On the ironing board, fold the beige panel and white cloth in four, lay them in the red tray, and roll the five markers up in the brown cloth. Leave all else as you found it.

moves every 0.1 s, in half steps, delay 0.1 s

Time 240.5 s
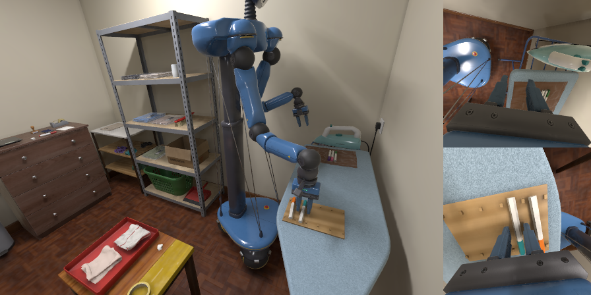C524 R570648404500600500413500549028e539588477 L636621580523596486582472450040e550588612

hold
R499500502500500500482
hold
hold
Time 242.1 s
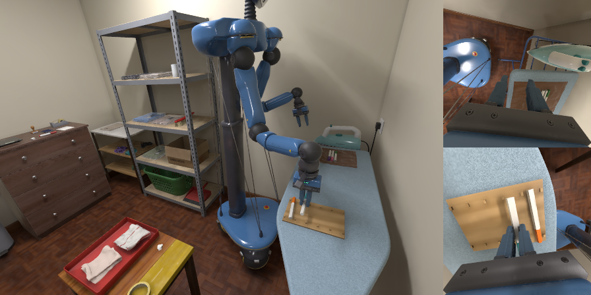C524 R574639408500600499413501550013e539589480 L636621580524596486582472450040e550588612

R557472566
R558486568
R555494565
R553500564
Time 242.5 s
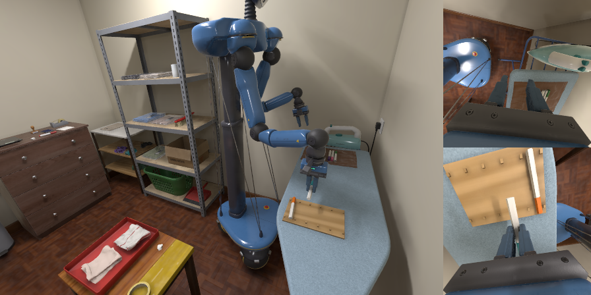C524 R585635421500600500414500550013e541590486 L636621580523596486582473450040e550588612

R553500564
R553500564
R554500567
R554498567
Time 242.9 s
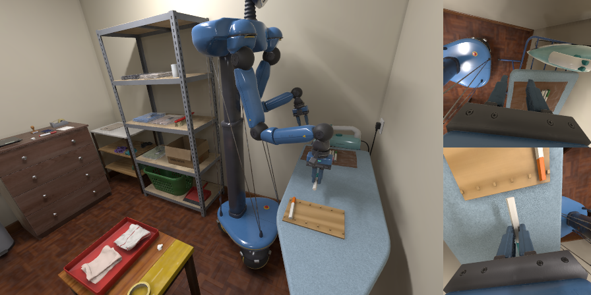C524 R596635435500600500414500550013e542591492 L636621580524596486582472450040e550588612

R555498565
R555500565
R554500567
R554500567
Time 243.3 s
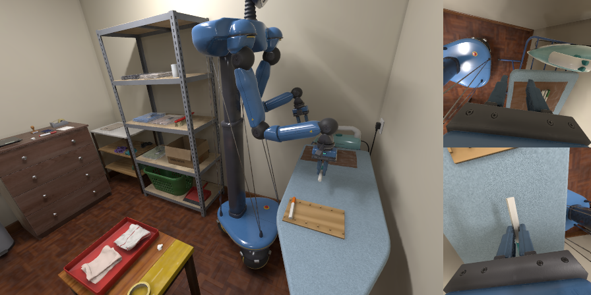C524 R610635452500600500414500551013e545592496 L636621580523596486582473450040e550588612

R556500568
R556498568
R554498567
R552500566
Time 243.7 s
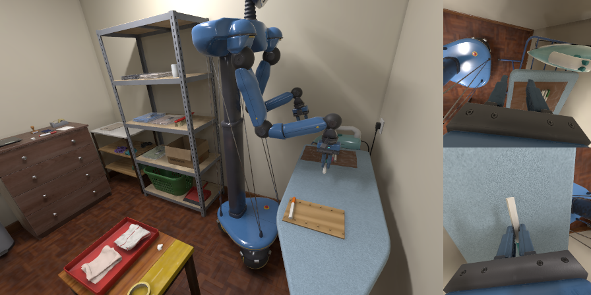C524 R621635465500600500414500550013e549591498 L636621580524596486582472450040e550588612

R554500567
R554498567
R554498567
R552498566
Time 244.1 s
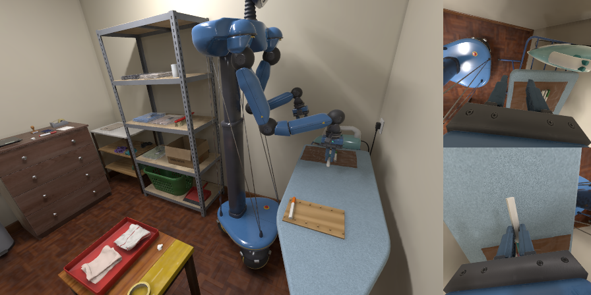C524 R634635482500600500414500550013e558589502 L636621580524596486582472450040e550588612

R552500566
R550500565
R550498565
R550502565
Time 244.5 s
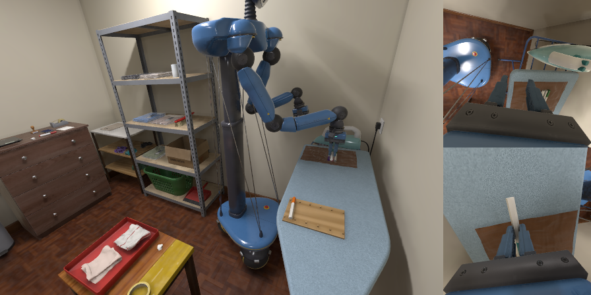C524 R644635494500600500414500550013e564586504 L636621580524596486582472450040e550588612

R550508565
R549518564
R546526561
R536526548
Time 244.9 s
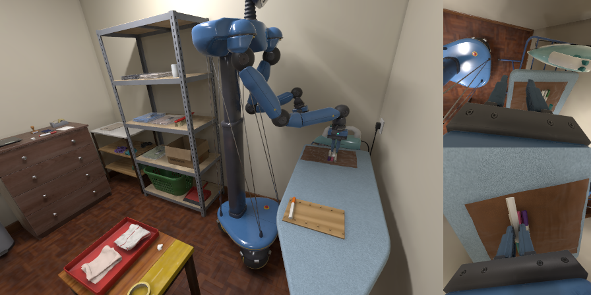C524 R656639511499600500414500550013e576579510 L636621580524596486582472450040e550588612

R523518532
R511508516
hold
hold
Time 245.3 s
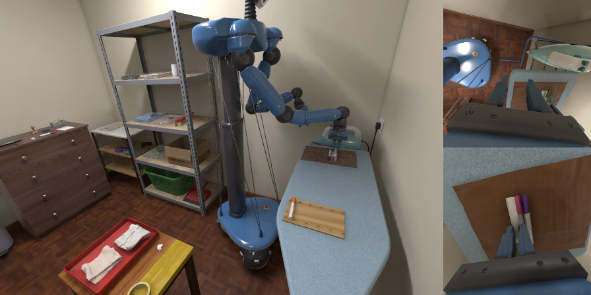C524 R659641515500600500414500551013e580577512 L636621580523596486582473450040e550588612

hold
R500500500
R500504500
R499508502
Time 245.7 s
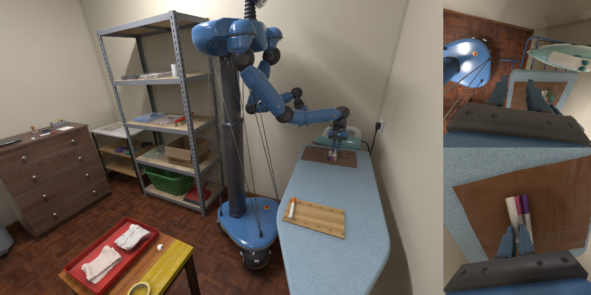C524 R659642515500600500414500550013e579577512 L636621580523596486582472450040e550588612

R499514502
R500520504
R498520504
R499514502
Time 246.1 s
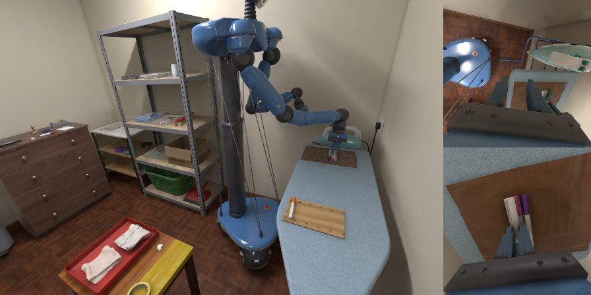C524 R659646516500600500414500550013e580577512 L636621580523596486582472450040e550588612

R499510502
hold
hold
hold
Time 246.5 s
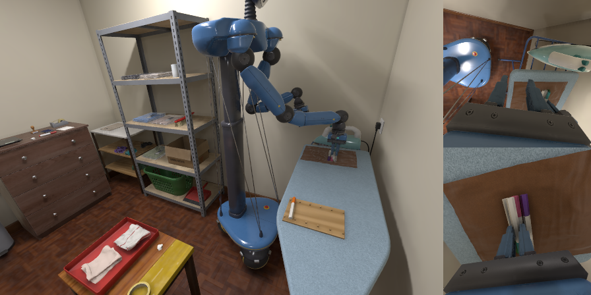C524 R659647516500600500414500550013e580577512 L636621580523596486582472450040e550588612

R500498500500500500510
R500498500500500500506
hold
hold
hold
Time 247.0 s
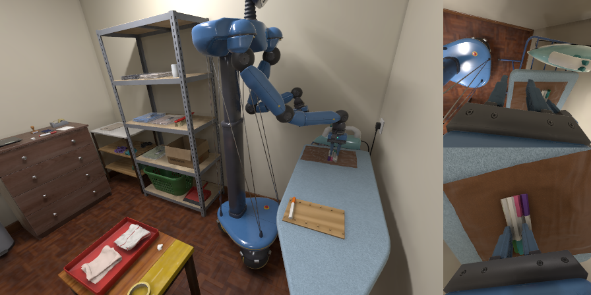C524 R659647516500600500414500550023e580577512 L636621580523596486582472450040e550588612

hold
hold
hold
R498478499
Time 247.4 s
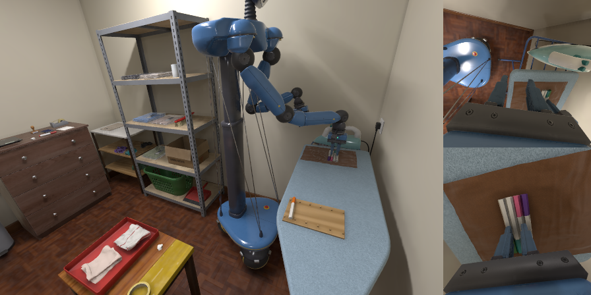C524 R659647516500600500414500550019e580577512 L636621580523596486582472450040e550588612

R497458497500500500503
R488454486
R476462470500500500507
R458470447
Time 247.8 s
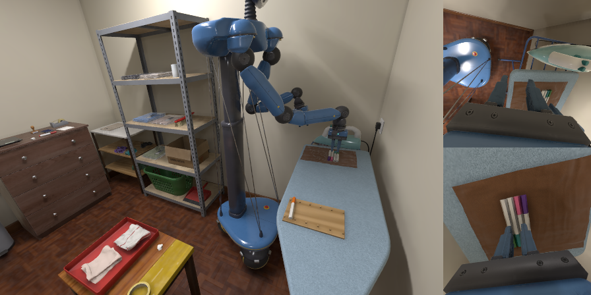C524 R658640515500600500414500550019e578578512 L636621580523596486582473450040e550588612

R439480428
R437488425
R439496428499498502500
R442500434
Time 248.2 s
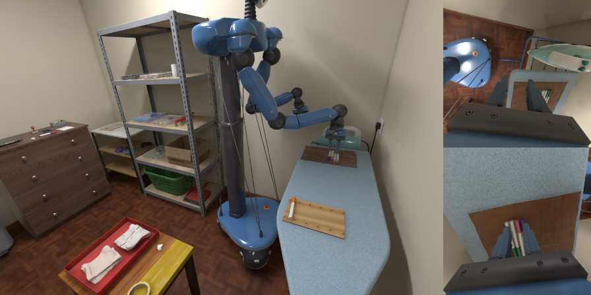C524 R645635499500600500414500550026e564586505 L636621580523596486582472450040e550588612

R443500436498498499500
R444500439498498499500
R442500438499498502500
R440500437499498502500
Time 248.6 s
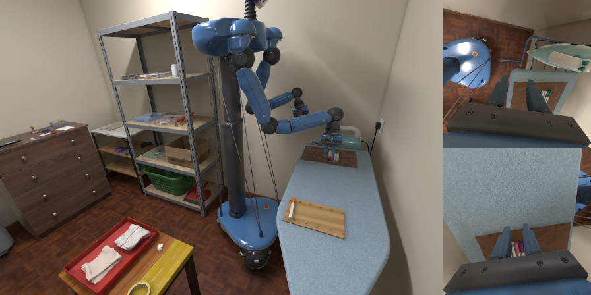C524 R634635486501600500413501549026e556589503 L636621580523596486582472450040e550588612

R439500439500498500500
R439500439500498500500
R437500438
R437500440499498502500
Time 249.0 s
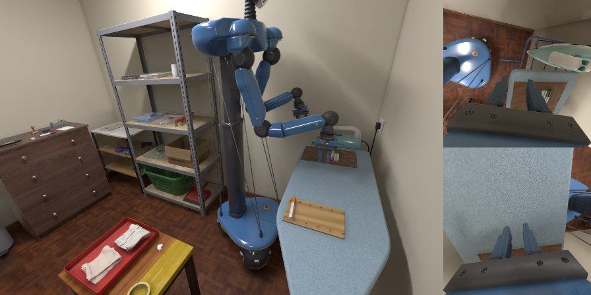C524 R621635472501600500412501548026e547592501 L636621580523596486582472450040e550588612

R438500441
R439500439500498500500
R437500438500498500500
R437500440497498501500
